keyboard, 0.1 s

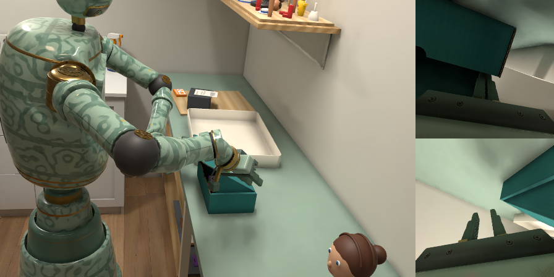R 196 625 1009, 66 68 32, -70 40 60, 26. L 71 690 1265, 95 24 19, -22 7 97, 2. Base. Camera 784, 4 44 90, 100 -10 0

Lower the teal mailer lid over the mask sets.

R> d8 f1 w15 k5 q4 j2 L> x2
